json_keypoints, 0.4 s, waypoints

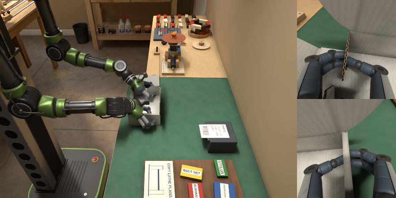R 598 -85 22, 70 2 -72, 1 -100 -1, 5, tips 0 -8 128, 12 13 131, -12 16 129. L 600 136 17, 81 8 -57, 9 -100 -2, 0, tips 0 5 126, 12 -8 129, -12 -9 130. Base. Camera 640 -872 813, -6 77 -64, 100 6 -3
{"right": {"points": [514.9, -87.0, 108.4, 598.3, -72.6, 22.5, 598.6, -97.8, 22.2], "thumb": [0.0, -7.9, 127.9], "index": [11.5, 13.1, 130.9], "middle": [-11.5, 15.7, 128.6]}, "left": {"points": [502.4, 126.1, 85.4, 601.1, 126.2, 16.4, 599.3, 146.2, 16.8], "thumb": [0.0, 5.3, 126.0], "index": [11.5, -8.2, 129.1], "middle": [-11.5, -8.7, 130.4]}, "base": [0.0, 0.0, 0.000]}

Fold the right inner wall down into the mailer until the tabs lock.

{"right": {"points": [514.3, -88.8, 107.7, 597.6, -72.8, 21.9, 597.9, -97.7, 21.2], "thumb": [0.0, -9.0, 128.2], "index": [11.5, 14.0, 131.1], "middle": [-11.5, 16.8, 128.6]}, "left": {"points": [501.7, 126.4, 80.5, 601.2, 124.3, 12.8, 599.7, 144.4, 13.0], "thumb": [0.0, -5.1, 119.4], "index": [11.5, 8.1, 115.4], "middle": [-11.5, 5.2, 121.5]}, "base": [0.0, -0.1, 0.000]}
